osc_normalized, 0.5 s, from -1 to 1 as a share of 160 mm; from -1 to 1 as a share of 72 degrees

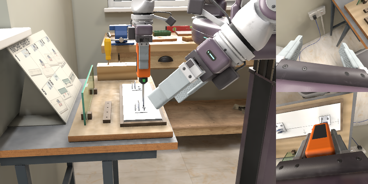R 348 52 980, 1 0 -100, -1 100 0, 46. L 340 452 1017, 68 -25 -69, -55 -80 -24, 94. Base. Camera 435 901 1190, -8 -94 -34, -100 9 -1

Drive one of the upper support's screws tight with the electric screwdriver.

[0.005, 0.003, 0.048, -0.005, 0.001, 0.028, 0.22, 0.005, 0.001, -0.002, 0.000, 0.000, 0.000, -1.00, 0.000, 0.000, 0.000]
